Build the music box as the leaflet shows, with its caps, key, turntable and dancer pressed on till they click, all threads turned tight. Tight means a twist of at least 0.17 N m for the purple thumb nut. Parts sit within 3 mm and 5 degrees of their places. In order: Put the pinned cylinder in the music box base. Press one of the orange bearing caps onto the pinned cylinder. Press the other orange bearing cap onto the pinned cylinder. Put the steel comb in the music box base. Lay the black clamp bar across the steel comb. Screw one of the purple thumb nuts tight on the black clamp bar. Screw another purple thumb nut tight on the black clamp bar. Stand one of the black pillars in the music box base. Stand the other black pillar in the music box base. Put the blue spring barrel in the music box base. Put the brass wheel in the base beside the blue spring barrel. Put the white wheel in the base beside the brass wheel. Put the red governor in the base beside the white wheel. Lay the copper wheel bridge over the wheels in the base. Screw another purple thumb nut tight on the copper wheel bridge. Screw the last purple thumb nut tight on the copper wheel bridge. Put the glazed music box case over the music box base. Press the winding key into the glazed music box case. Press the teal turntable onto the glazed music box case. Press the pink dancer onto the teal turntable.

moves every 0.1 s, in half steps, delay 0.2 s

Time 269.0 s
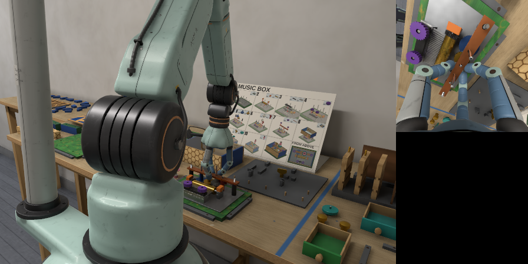C517 R514601466493600496561507579019t500475647i513508644m491508645e502469419

Rt500502500i506504502
R500498500t500503500m496501501
R500484500
R500466500
R500442502i501500500
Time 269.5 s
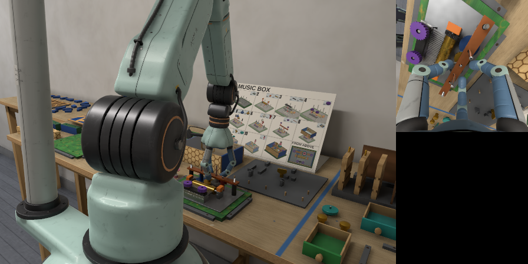C517 R514600466493600496561507579035t500474647i521513646m478513646e502468418

R496430503500498502500
R487444508502482502500
R476468515504462500500
R463490524504442500500
R452502528504428500500
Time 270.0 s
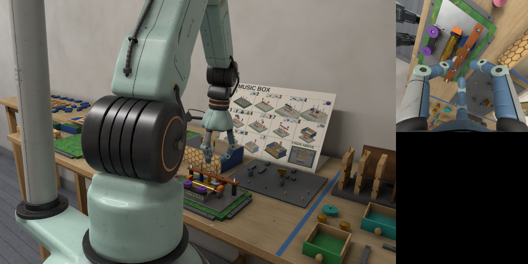C517 R513587467493600496556507582036t500474647i522513646m478513647e499462412

R448510532506422501500
R448510532506422501500
R450510532506422501500
R450510532506422501500
R450510532504422500500
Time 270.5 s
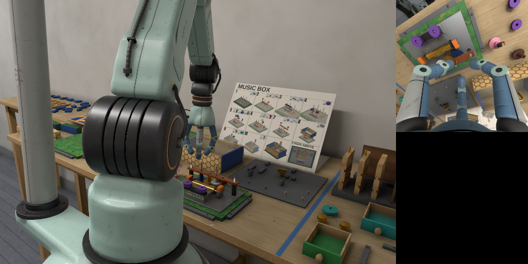C517 R500587475496600497488502599036t500474647i522513646m478513647e492464416

R448510532504422500500
R446510534504420500500
R448508532504422499500
R448510532504420499500
R450510532504422500500
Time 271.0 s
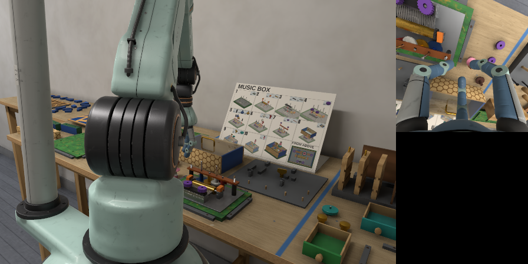C517 R487589483497600498429499571036t500474647i522513646m478513647e486468421

R450510532502422500500
R448510532502422498500
R452510528502430498500
R461508525502438498500
R474510517502458500500
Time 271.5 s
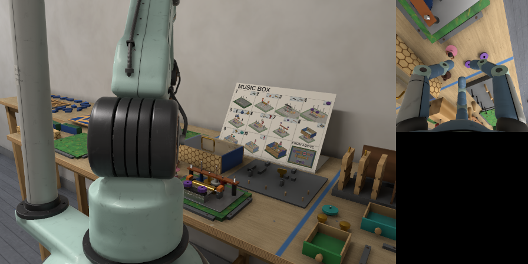C517 R473592492500600499400500505036t500474647i522513646m478513647e479473427

R485516508500476500500
R494520503500490500500
R498522502
R500516500
hold
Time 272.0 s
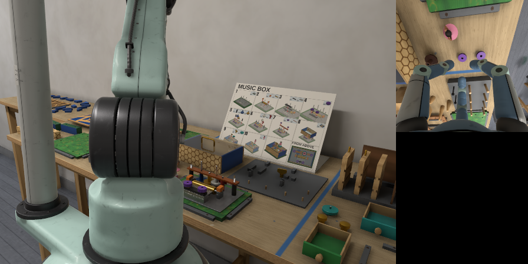C517 R466596496501600500405501470036t500474647i522513646m478513647e475477430

hold
hold
hold
R500512500t500501500i499500500m501500500
R498528502
R498542502
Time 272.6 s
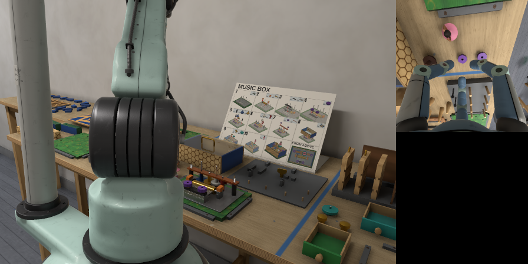C517 R466598496501600500405501470036t500474647i522513646m478513647e475478431

R498550502
R498544502
R498532502
R498524500
R500518500
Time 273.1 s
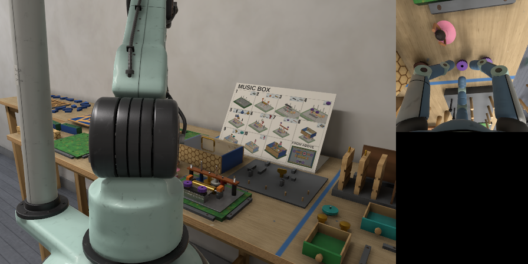C517 R466609497501600500405501470034t500475647i521513646m478513646e474485436

R500510500
hold
hold
hold
Rt500505500i496498500m504497500
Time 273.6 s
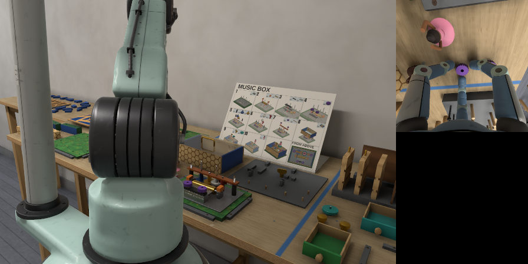C517 R466612497501600500405501470034t500475647i521513646m478513646e474487437

hold
Rt500505500i496498500m504497500
Rt500505500i496497500m504498500
Rt500505500i496497500m504498500
Rt500503500i499499500m504498500
Rt500503498i497498498m503498498
